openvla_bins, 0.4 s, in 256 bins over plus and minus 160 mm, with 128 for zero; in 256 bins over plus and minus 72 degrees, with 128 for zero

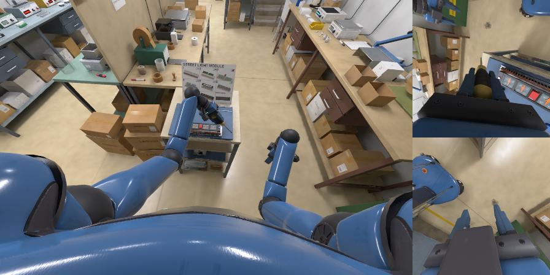R 376 118 810, 0 54 84, 64 -65 41, 56. L 73 -98 786, 62 47 63, -78 27 57, 30. Base. Camera 845, 0 -54 -84

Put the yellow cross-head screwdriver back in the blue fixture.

84 97 142 129 112 123 145 124 141 118 68 107 71 2 128 128 128
